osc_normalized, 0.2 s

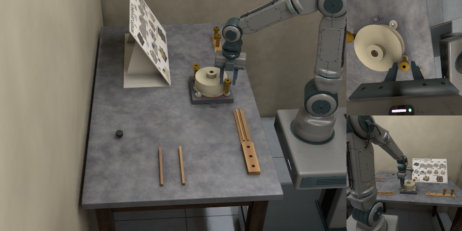R 375 -139 92, 2 -1 -100, -98 20 -2, 36. Base. Camera 657 1277 1161, -4 -75 -66, -100 5 0

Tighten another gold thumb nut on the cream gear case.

[0.002, 0.001, -0.001, -0.011, 0.004, 0.653, 0.34, 0.000, 0.000, 0.000]
